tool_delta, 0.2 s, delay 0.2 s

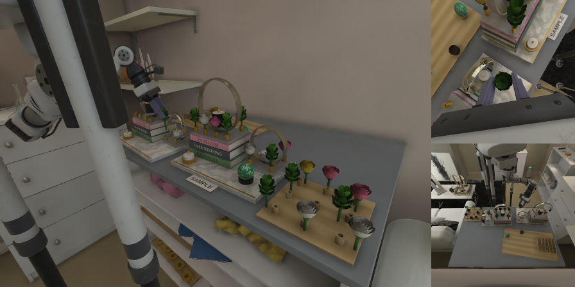R -208 194 766, 42 91 -2, -5 0 -100, 35. Base. Camera 351, -3 39 92, 100 7 0

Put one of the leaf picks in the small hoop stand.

R501482547500499500498 B500500500
